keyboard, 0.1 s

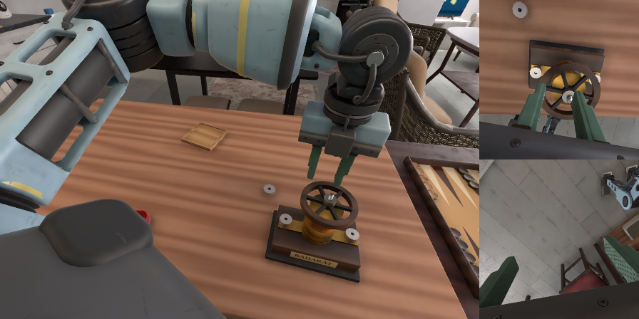R 335 236 -505, 0 100 0, -77 0 64, 110. L 149 287 280, 1 100 0, 93 0 -36, 34. Base. Head 40 42. Camera 1288, 0 67 74, 100 0 0

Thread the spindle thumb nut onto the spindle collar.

L> a10 f9 w18 q7
